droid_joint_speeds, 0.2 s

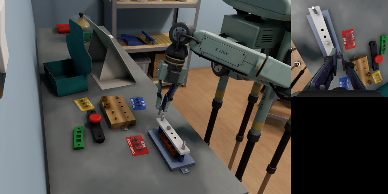R joints -88 102 65 129 75 96 61, 584 128 158, 19 5 -98, 94 -28 17, 11. Torso joints 569. Base. Camera 920 764 611, -34 -79 -51, -93 35 7

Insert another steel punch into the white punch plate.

[-0.27, 0.11, 0.32, -0.41, -0.35, 0.10, 0.73, 1.00, -0.009, 0.000, 0.000, 0.00]
